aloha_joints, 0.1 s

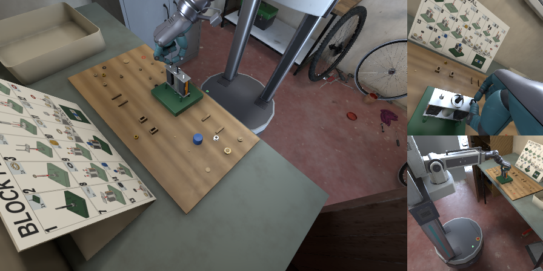R joints 5 81 19 -17 -45 35, 657 -74 934, 7 5 -100, 86 -50 3, 0, tips 17 37 104, 19 58 104, 7 32 73, -8 29 67, -17 31 58. Torso joints 704. Base. Camera 1009 247 1325, -46 -21 -86, -57 81 11
[0.085, 1.419, 0.019, -0.301, -0.792, 0.610, 0.00, 0.017, 0.037, 0.104, 0.019, 0.058, 0.104, 0.007, 0.032, 0.073, -0.008, 0.029, 0.067, -0.017, 0.031, 0.058, 0.704, 0.000, 0.000, 0.000]

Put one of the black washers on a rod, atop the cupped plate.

[0.085, 1.407, 0.020, -0.306, -0.780, 0.616, 0.00, 0.017, 0.040, 0.101, 0.020, 0.053, 0.101, 0.007, 0.032, 0.073, -0.008, 0.029, 0.065, -0.016, 0.031, 0.060, 0.704, 0.000, 0.000, 0.000]
